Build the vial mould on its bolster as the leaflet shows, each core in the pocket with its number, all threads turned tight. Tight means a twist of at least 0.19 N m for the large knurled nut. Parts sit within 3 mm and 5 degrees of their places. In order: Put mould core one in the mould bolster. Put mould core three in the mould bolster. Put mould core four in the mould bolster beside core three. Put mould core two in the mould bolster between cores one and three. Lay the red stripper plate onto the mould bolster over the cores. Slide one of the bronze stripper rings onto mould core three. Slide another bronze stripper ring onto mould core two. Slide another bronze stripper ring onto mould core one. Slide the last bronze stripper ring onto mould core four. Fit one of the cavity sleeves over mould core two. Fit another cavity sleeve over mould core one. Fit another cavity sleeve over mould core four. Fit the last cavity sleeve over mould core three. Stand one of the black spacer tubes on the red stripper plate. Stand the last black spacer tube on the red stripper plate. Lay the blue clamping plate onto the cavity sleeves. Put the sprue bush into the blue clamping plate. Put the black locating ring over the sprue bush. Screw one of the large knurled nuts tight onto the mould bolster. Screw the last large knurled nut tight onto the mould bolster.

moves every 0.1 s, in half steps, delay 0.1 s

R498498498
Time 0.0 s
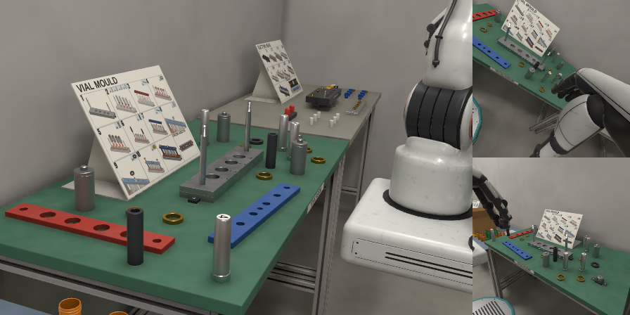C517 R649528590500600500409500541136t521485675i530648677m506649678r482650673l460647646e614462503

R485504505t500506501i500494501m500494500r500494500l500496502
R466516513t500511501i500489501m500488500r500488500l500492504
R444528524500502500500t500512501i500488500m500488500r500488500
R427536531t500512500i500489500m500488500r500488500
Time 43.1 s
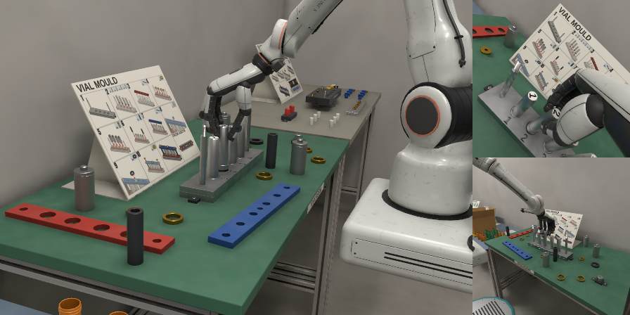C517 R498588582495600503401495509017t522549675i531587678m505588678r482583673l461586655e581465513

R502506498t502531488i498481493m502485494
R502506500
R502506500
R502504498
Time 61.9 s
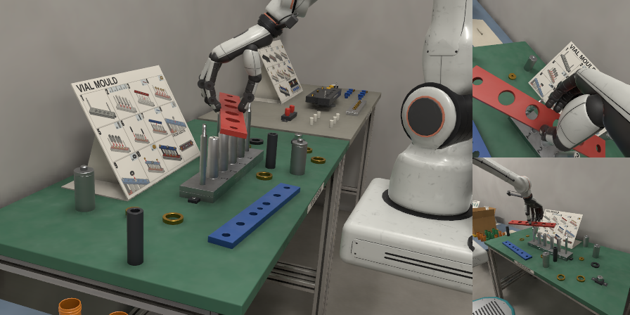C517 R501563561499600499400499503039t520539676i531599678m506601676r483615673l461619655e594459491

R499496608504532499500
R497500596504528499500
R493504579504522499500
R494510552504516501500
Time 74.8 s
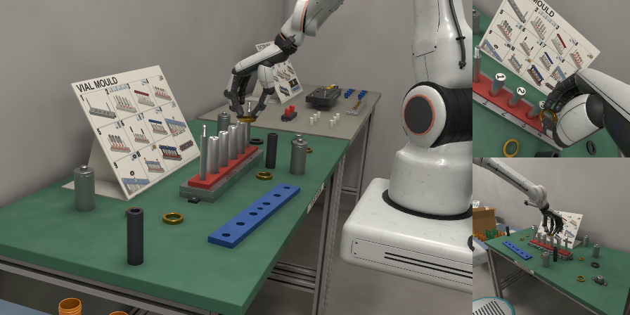C517 R512576599501600500406501534023t524553672i534593676m506601677r483611673l461613655e586464511

R471512498
R488510500
R498500500
hold
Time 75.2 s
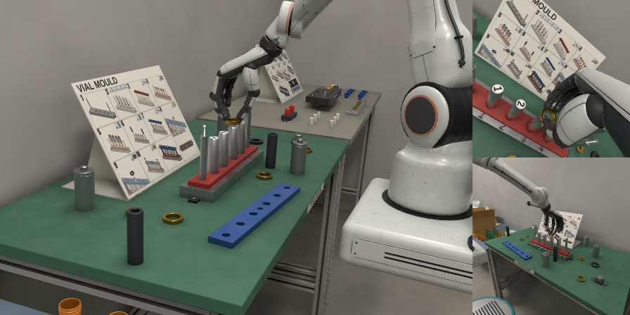C517 R504578598501600500406500534023t524553672i534593676m506601677r483611673l461613655e583465513

hold
hold
hold
hold
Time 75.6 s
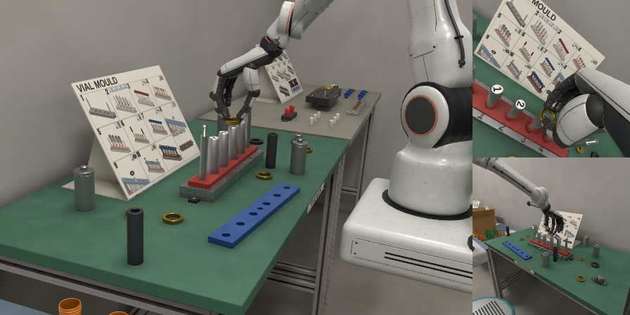C517 R504578598500600501406500534023t524553672i534593676m506601677r483611673l461613655e583465513

R504498499
hold
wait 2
R502506498499500504500
R504514499496500509500
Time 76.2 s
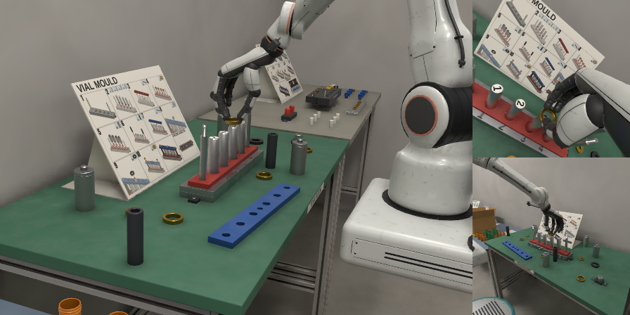C517 R505578598500600501406500534023t524553672i534593676m506601677r483611673l461613655e583465513

R504526499498500509500
R502536500
R502544498500500500500
R502548500
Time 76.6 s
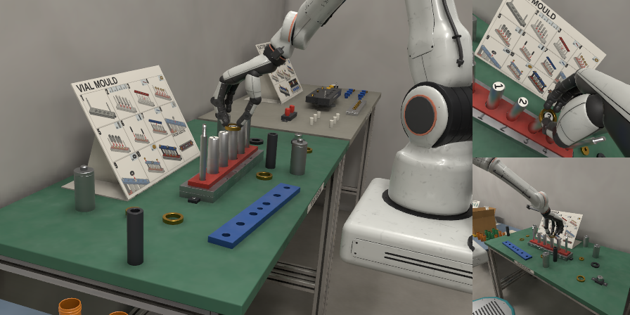C517 R505584598495600499406495534023t524553672i534593676m506601677r483611673l461613655e582466516

R502550498
R502548500
R500548500
R500546500
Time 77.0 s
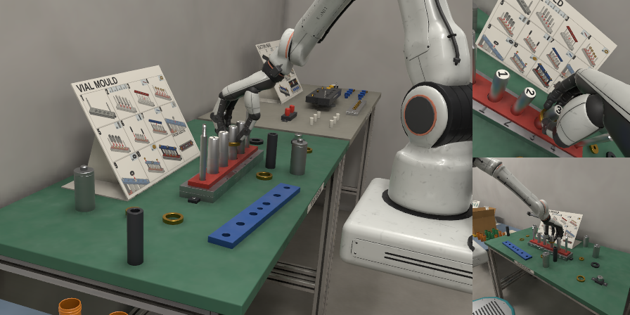C517 R505595598495600499406496534023t524553672i534593676m506601677r483611673l461613655e580469521

R500536498
R502526498
R502512500
hold
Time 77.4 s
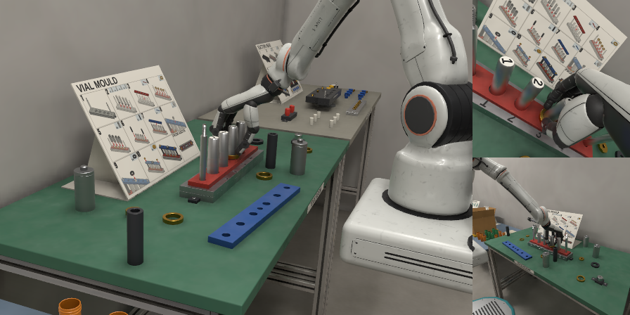C517 R505603598495600499406496534023t524553672i534593676m506600677r483611673l461613655e577472525

hold
Rt501513495i499494499m500492498
Rt500504498i500498499m500497499
Rt500499500i500501500m500501500r500501500l500501500
Rt500499500i500502500m500502500r500502500l500502500
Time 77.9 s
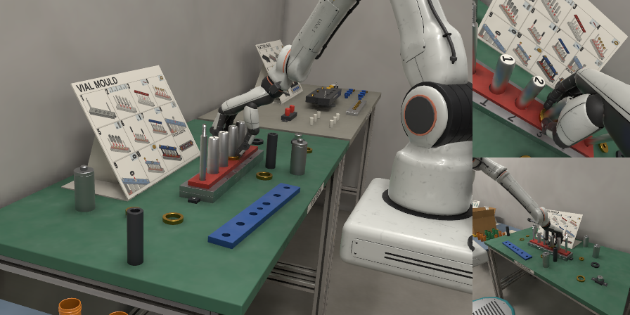C517 R505604598495600499406496534023t524552672i534593676m506600677r483611673l461613655e577472526

Rt500498500i500503500m500503500r500503500l500503500
Rt500497500i500503500m500503500r500503500l500503500
Rt499490501i500506500m500506500r500505500l500505500
R500494498t499479503i498513501m500511500r500510500l500509500
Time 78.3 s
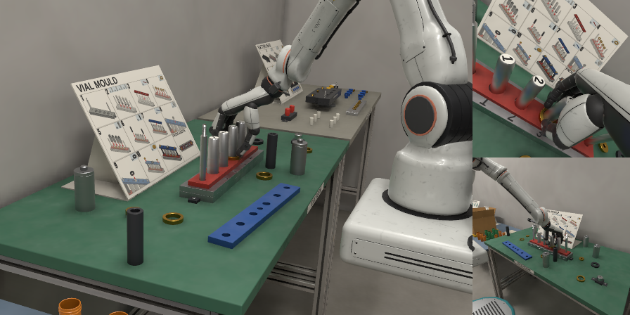C517 R505604599495600499406496534030t524549672i534597676m506604677r483615673l460617655e577472526

R502474498t498479504i497511502m500508501r500507500l501505500
R502450498t499485503i497507501m500503501r500502500l501502500
R502426498t499493501m500499500r500497500l500500499
R502408498500504500500t500496500i499501500m500497500r500496500l500498499
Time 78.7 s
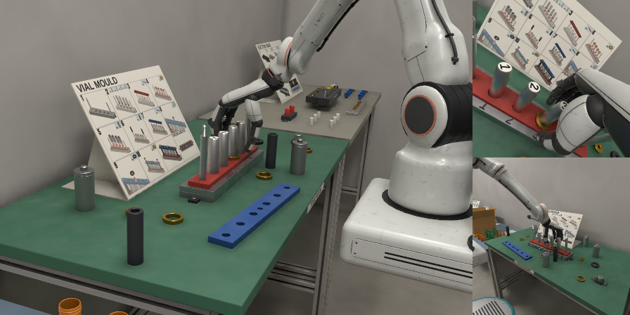C517 R505597598495600499406496534064t522526677i531609678m506613678r483622673l461624656e579470523

R507412496500514500500r500496500
R511428496500524498500r500496500l500496500
R513454493500532498500r500496500l500496500
R515474493500536498500r500496500l500496500
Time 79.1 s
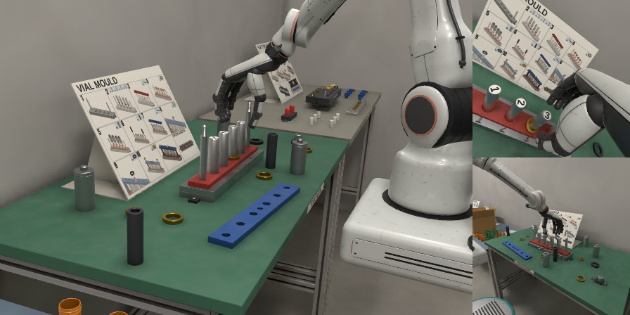C517 R506580598495600500412496547065t522523676i530610678m506610678r483617673l461620655e584464512

R515486493500536498500r500496500l500496500
R515488493500534498500r500496500l500496500
R515492493500532498500
R513496493502528498500
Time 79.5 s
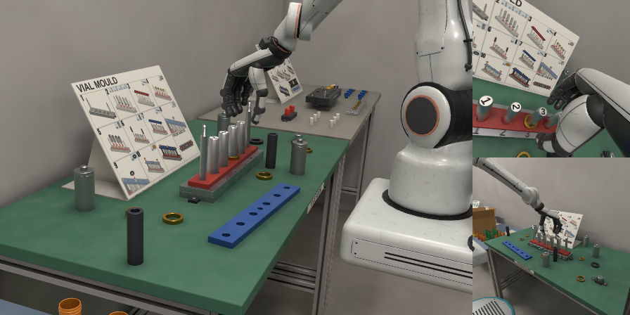C517 R510577597495600500427497569066t522523676i530610678m506610678r483612673l461615655e588462503

R511498494502526498500
R511498494500526498500
R511498496500524498500
R511502494500524498500
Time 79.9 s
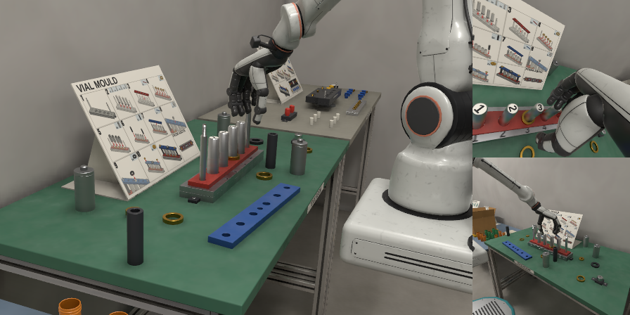C517 R512576596496600501443497582066t522523676i530610678m506610678r483611673l461614655e589461499

R511504494500526498500
R511506494502528498500
R513508495501530496500
R515514495499534496500
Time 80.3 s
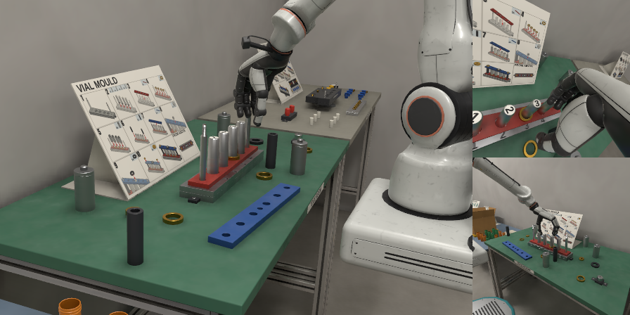C517 R514577594497600502461497592066t522523676i530610678m506610678r483611673l461614655e590460497

R515522495500536498500
R515526493500536498500
R515528493500536498500
R515530493500536498500
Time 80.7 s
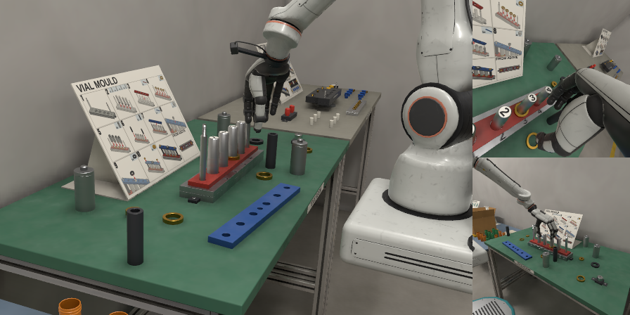C517 R518581593498600501487498599066t522523676i530610678m506610678r483611673l461614655e588461497

R515530495499534496500
R515528495499534496500
R517530493500536498500
R517532493500536498500
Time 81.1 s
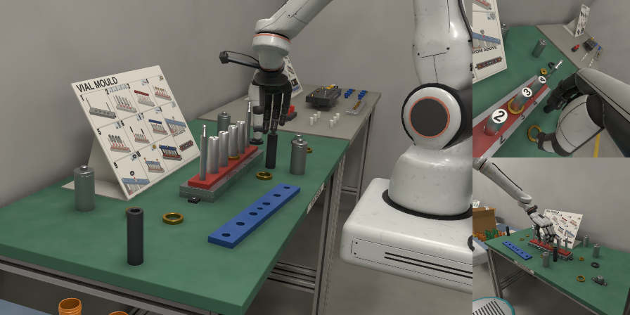C517 R521588592499600501514499599066t522523676i530610678m506610678r483611673l461614655e583462501

R515540495500534498500
R513548495500532498500
R511560494498524498500
R507564496498514500500
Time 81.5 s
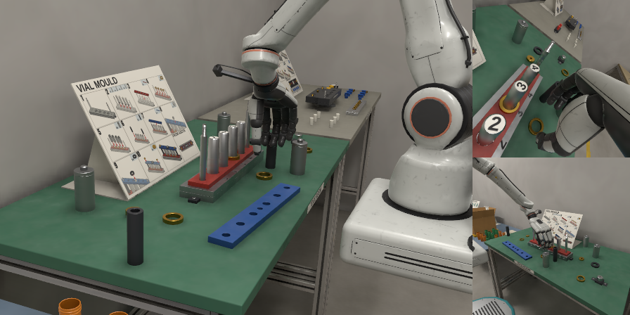C517 R524597591500600501539499592066t522523676i530610678m506610678r483611673l461614655e575465506

R506554499500506500500
R502534500
R502516498
hold
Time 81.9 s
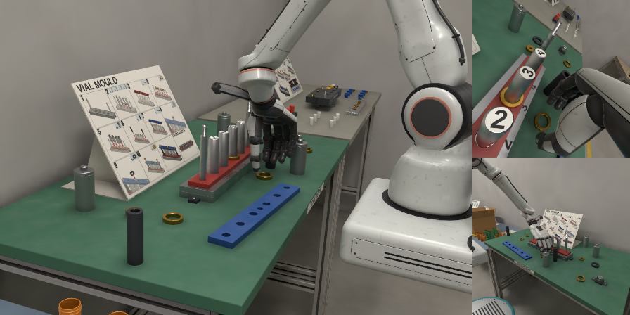C517 R524608591500600501542499591066t522523676i530610678m506610678r483611673l461614655e569469512

hold
hold
R500514500
R500528500
R500530500
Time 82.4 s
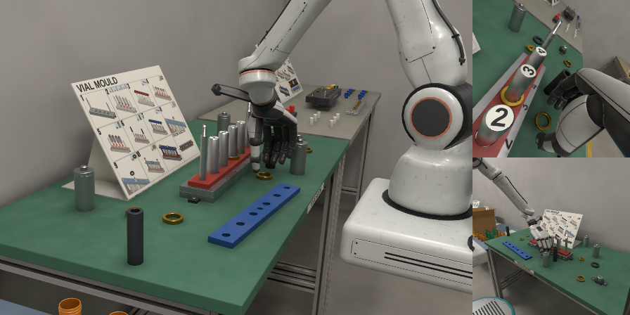C517 R525609591500600501542499591066t522523676i530610678m506610678r483611673l461614655e568469512

R502522500
R502510500
hold
hold
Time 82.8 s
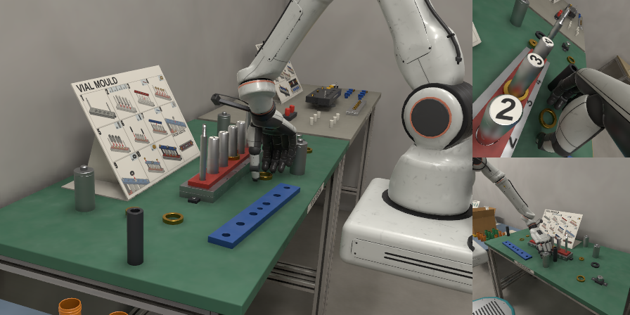C517 R524615591500600501542499591066t522523676i530610678m506610678r483611673l461614655e565471515

hold
Rt501511501i501496501m499496502
Rt500513500i502491499m499492498
Rt501519497i502491499m500492498
Rt502520496i502491499m501492498
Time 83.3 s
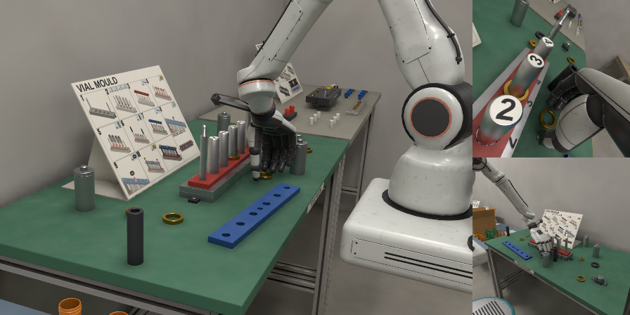C517 R524614591500600501542499591052t522532677i531605678m505606678r483611673l461614655e565471515

Rt503519494i501491498m501492497
Rt503519493i501492498m501492497
Rt503519492i500492498m500492497
Rt501519492i500492498m500492497
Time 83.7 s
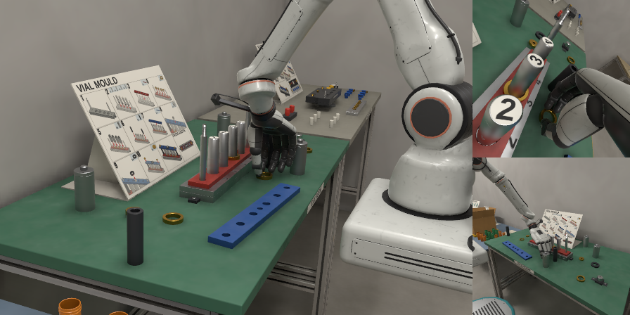C517 R524614591500600501542499591025t525551672i533594676m506600676r483611673l461614655e565471515

R502500498
Rm501491497
Rt501517493i498493498m501490497
hold
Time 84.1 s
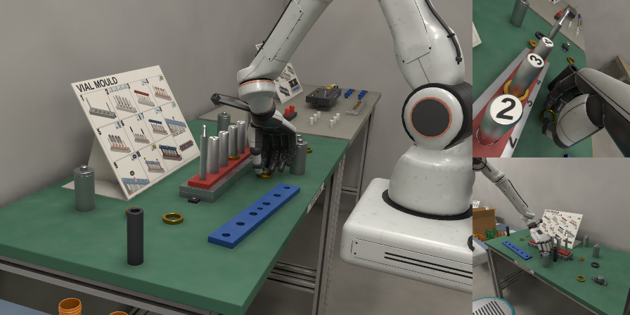C517 R524614591500600501542499591023t524553672i535593676m506601676r483611673l461614655e565471515

R502496500
R500476500
R498452500500498500500
R493428497500490500500
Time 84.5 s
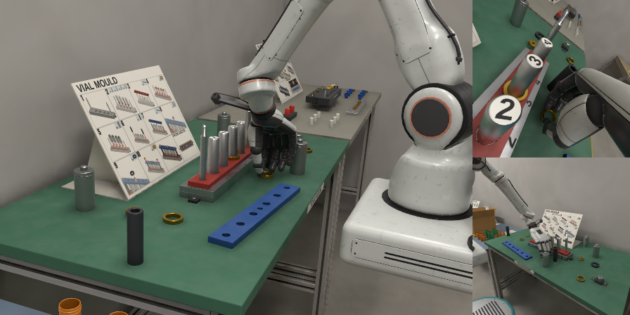C517 R524613591500600501542499591023t523553671i534593676m506601676r483611673l461614655e566471514

R489418494498480500500
R484424493498470500500
R484438493500464500500
R482446491500462500500
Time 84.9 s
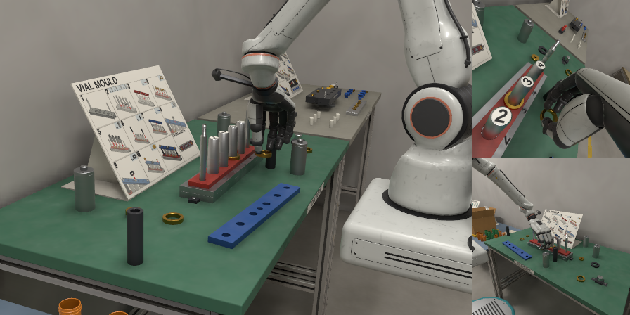C517 R522597590500600501529499596023t523553671i534593676m506601676r483611673l461614655e575465506

R480446492500464500500
R482450493500464500500
R482452493498464502500
R480460492498464502500
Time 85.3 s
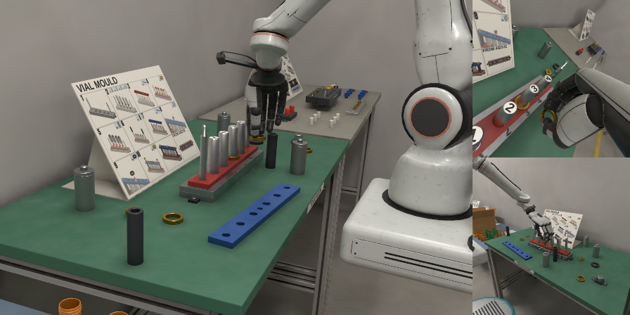C517 R518585589501600501501499600023t523553671i534593676m506601676r483611673l461614655e584461498

R480468492500462502500
R480478492500464500500
R480482494498464500500
R480486492498464502500
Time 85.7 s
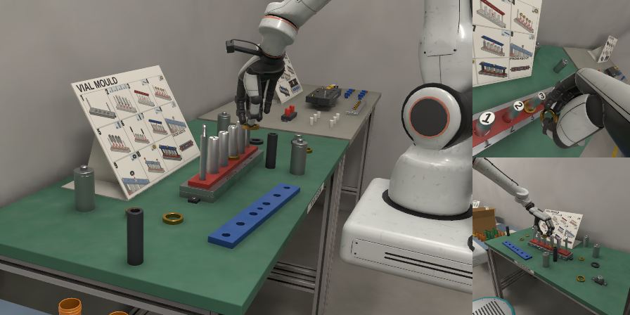C517 R513579587500600501473499596023t523553671i534593676m506601676r483611673l461614655e589460494

R482486491500464502500
R482488491500466502500
R482490493498468502500
R485492495498468500500
